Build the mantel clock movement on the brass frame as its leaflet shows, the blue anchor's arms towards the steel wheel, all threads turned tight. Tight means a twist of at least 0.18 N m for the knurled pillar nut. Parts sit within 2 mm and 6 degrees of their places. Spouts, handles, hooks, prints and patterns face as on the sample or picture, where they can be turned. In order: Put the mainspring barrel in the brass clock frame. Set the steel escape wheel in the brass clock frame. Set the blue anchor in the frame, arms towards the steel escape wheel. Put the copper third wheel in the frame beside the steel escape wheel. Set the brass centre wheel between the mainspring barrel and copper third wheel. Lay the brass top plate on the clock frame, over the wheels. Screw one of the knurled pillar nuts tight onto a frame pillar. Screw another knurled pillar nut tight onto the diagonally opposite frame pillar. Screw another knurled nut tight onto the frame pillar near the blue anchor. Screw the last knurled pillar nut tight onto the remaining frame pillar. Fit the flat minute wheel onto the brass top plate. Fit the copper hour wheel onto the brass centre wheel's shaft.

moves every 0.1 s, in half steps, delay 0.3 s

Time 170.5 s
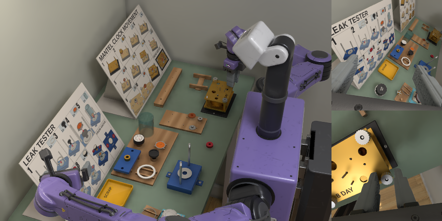C541 R568852689500600500551500586027e632790635 L435785511503550587599484506094e505745422

R500500500500360500500
R500500500500360500500
R500498500500360500500
R500500500500360500500
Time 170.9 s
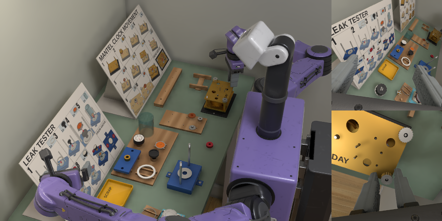C541 R568852689500600500472500596027e632785636 L435785511503550587599484506094e505745422

R500500500501360502500
R500500500501386502500
R500500500500430500500
R500500500500470500500
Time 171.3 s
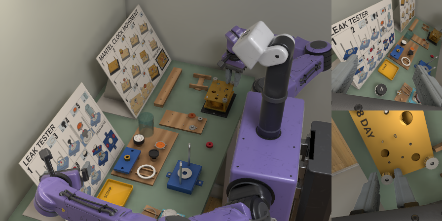C541 R568852689500600500410500544027e632780636 L435785511503550587599484506094e505745422

hold
hold
hold
R500498500500500500473
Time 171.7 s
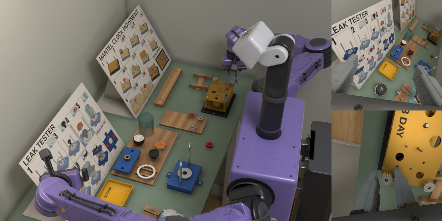C541 R568852689499600500400499495027e631778637 L435785511503550587599484506094e505745422

hold
hold
hold
R500498500500524500500
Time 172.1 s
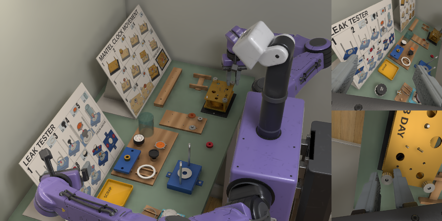C541 R568852689499600500400499494018e631778637 L435785511503550587599484506094e505745422

R500498500500568500500
R500500500500612500500
R500500500500636500500
R499500498498640501500e503518497
R499500498498640501500
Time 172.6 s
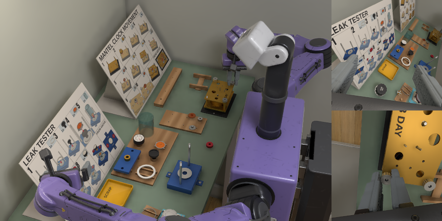C541 R568852689499600500400499506019e631779636 L435785511503550587599484506094e505745422

R500500500498642501500
R500500500499642498500
R500500500499642498500
R500500500499642498500
